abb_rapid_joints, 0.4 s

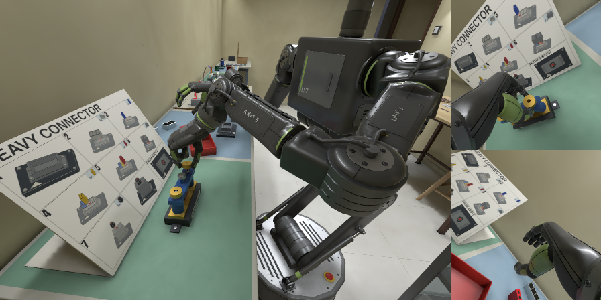R joints 3 25 4 138 -164 67 -172, 472 -261 164, 59 -4 -81, 81 13 58, 51, tips 15 14 124, 21 80 126, 4 80 125, -12 81 122, -27 83 110. L joints 71 31 -74 106 44 -79 57, 519 58 109, 1 0 -100, -97 25 -1, 12, tips 13 -27 124, 15 -64 125, 7 -45 63, -10 -42 56, -22 -41 51. Torso joints 387. Base. Camera 553 530 427, -26 -82 -51, -96 28 2
T_ROB_R: MoveAbsJ [3.1,24.6,4.3,138.4,-163.9,67.2,-172.1], vmax, fine, tool0;
T_ROB_R: g_MoveTo 51.4;
T_ROB_R: Set_thumb [15.0,13.7,124.5];
T_ROB_R: Set_index [21.0,79.9,125.6];
T_ROB_R: Set_middle [4.0,80.2,124.9];
T_ROB_R: Set_ring [-12.4,80.9,121.7];
T_ROB_R: Set_little [-27.5,83.0,109.6];
T_ROB_L: MoveAbsJ [70.7,31.2,-73.8,106.0,44.3,-78.8,57.1], vmax, fine, tool0;
T_ROB_L: g_MoveTo 11.9;
T_ROB_L: Set_thumb [13.2,-27.5,124.1];
T_ROB_L: Set_index [15.1,-64.2,125.0];
T_ROB_L: Set_middle [6.8,-44.6,63.0];
T_ROB_L: Set_ring [-9.9,-42.5,56.0];
T_ROB_L: Set_little [-21.6,-41.4,50.8];
Set_torso [387.2];
Set_base [0.0,0.0,0.0];

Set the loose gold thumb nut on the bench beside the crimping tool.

T_ROB_R: MoveAbsJ [3.2,24.6,4.3,138.4,-163.8,67.3,-172.1], vmax, fine, tool0;
T_ROB_R: g_MoveTo 52.1;
T_ROB_R: Set_thumb [15.1,13.4,124.5];
T_ROB_R: Set_index [20.9,80.1,125.6];
T_ROB_R: Set_middle [4.0,81.0,125.4];
T_ROB_R: Set_ring [-12.5,80.6,121.7];
T_ROB_L: MoveAbsJ [71.6,29.9,-73.1,106.3,43.6,-83.0,61.2], vmax, fine, tool0;
T_ROB_L: g_MoveTo 0.0;
T_ROB_L: Set_thumb [17.6,-49.5,117.1];
T_ROB_L: Set_index [18.0,-45.0,118.1];
T_ROB_L: Set_ring [-10.0,-42.8,55.9];
T_ROB_L: Set_little [-21.1,-41.2,50.9];
Set_base [0.0,-0.1,0.0];
